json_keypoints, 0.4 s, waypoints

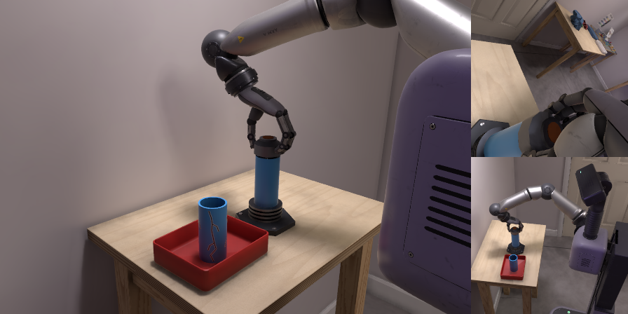R 488 -146 164, 0 0 -100, -85 -52 0, 46, tips 13 9 104, 18 67 106, 3 68 105, -11 63 102. Base. Camera -56 356 380, 75 -58 -31, -61 -79 1
{"arm": {"points": [488.6, -146.4, 284.3, 516.2, -128.8, 164.2, 460.0, -163.4, 164.4], "thumb": [12.9, 9.0, 104.3], "index": [18.2, 67.0, 105.5], "middle": [2.5, 68.1, 105.4], "ring": [-10.6, 63.4, 101.7]}, "base": [0.0, 0.0, 0.000]}

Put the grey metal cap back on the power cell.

{"arm": {"points": [484.7, -145.3, 284.5, 506.9, -158.0, 164.5, 462.2, -133.3, 164.5], "thumb": [14.2, 27.0, 102.2], "index": [17.5, 57.9, 104.5], "middle": [2.6, 60.4, 103.7], "ring": [-10.2, 61.7, 101.4]}, "base": [0.1, 0.1, 0.001]}
